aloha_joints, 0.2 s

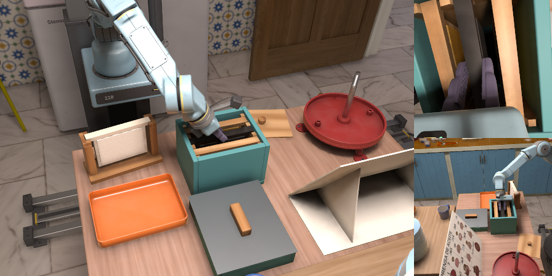R joints 7 48 27 81 4 58 72, 655 193 141, 0 58 -82, 100 1 1, 20. Torso joints 482. Base. Camera 1419 -116 878, -70 25 -67, 31 95 2
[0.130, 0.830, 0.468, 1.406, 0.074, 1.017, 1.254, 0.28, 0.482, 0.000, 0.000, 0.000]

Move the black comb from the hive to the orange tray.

[0.138, 0.802, 0.487, 1.383, 0.039, 1.067, 1.277, 0.19, 0.484, 0.000, 0.000, 0.000]
